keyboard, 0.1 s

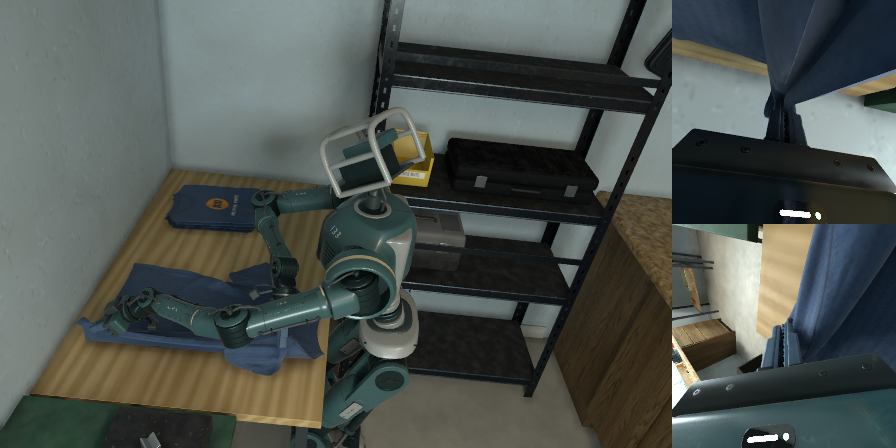R -44 1127 1078, 3 76 -65, -38 61 70, 3. L -567 1149 1112, -82 57 3, -4 0 -100, 3. Base. Camera 2025, 5 55 83, 100 -9 0

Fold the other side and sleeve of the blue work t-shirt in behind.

R> w4 i1 e3 l3 x2 L> w3 x1
